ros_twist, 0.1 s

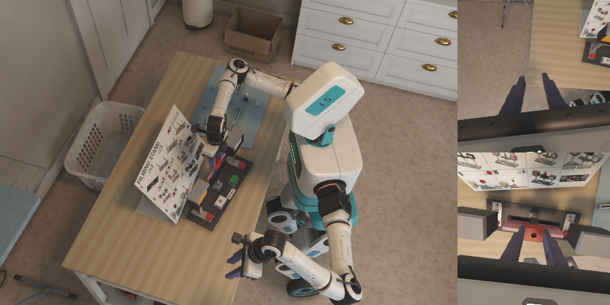R 437 -85 206, 0 0 -100, -56 -83 0, 39. L 429 428 381, 43 -8 -90, -20 -98 -1, 39. Base. Camera 507 923 1780, -7 -56 -83, -100 10 2

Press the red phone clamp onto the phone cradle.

right_twist: {linear: {x: 0.000, y: 0.000, z: 0.000}, angular: {x: 0.00, y: 0.00, z: 0.00}}
right_gripper: {position: 0.052}
left_twist: {linear: {x: 0.000, y: 0.000, z: 0.000}, angular: {x: 0.00, y: 0.00, z: 0.00}}
left_gripper: {position: 0.039}
cmd_vel: {linear: {x: 0.000, y: 0.000}, angular: {z: 0.00}}
